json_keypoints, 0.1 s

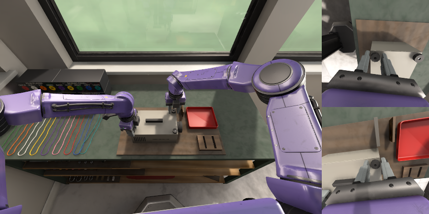R 565 -122 130, 0 0 -100, -4 -100 0, 34. L 465 100 130, 1 -1 -100, 97 -24 1, 34. Base. Head -6 52. Camera 125 -7 727, 62 -6 -78, -10 -100 0
{"right": {"points": [565.3, -122.4, 250.2, 566.3, -95.3, 130.2, 564.3, -149.6, 130.2]}, "left": {"points": [464.0, 100.4, 250.0, 491.1, 93.2, 130.2, 438.3, 106.2, 129.8]}, "base": [0.0, 0.0, 0.000], "head": [-0.100, 0.900]}

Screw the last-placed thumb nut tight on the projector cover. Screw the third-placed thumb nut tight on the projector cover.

{"right": {"points": [565.4, -123.0, 250.1, 550.8, -100.2, 130.1, 580.2, -145.8, 130.1]}, "left": {"points": [464.4, 99.9, 250.2, 489.7, 109.4, 130.1, 439.0, 89.8, 130.2]}}
